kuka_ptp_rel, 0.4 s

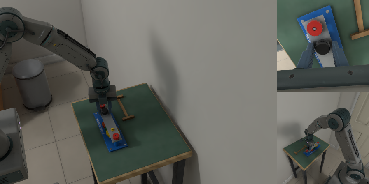R joints -19 28 -23 110 16 44 92, 532 8 67, 0 0 -100, 97 -26 0, 34. Torso joints 499. Base. Camera 333 -948 1014, 26 70 -66, 93 -37 -2

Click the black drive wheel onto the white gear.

PTP_REL {A1 -0.31, A2 -0.80, A3 -0.35, A4 -0.27, A5 -0.46, A6 1.01, A7 0.38}
